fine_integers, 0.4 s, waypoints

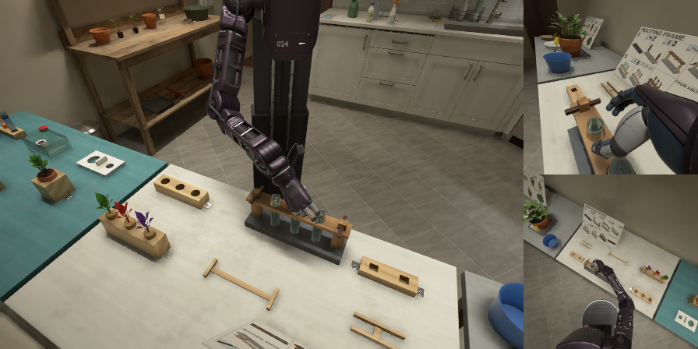R 546 19 160, -6 56 -83, 99 15 3, 50, tips 13 8 104, 20 71 105, 6 71 105, -9 34 54, -18 33 48. Base. Camera 1035 -156 724, -75 5 -66, 7 100 0
54579,1893,16039,-17224,-20190,-5625,4990,1281,818,10441,2015,7054,10504,555,7083,10518,-853,3388,5360,-1821,3298,4764,0,0,0

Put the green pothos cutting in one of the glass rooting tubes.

49260,-8811,23913,-20978,-16969,-6942,5045,1288,823,10443,2011,7063,10502,549,7130,10510,-854,3390,5515,-1790,3297,5038,14,22,0
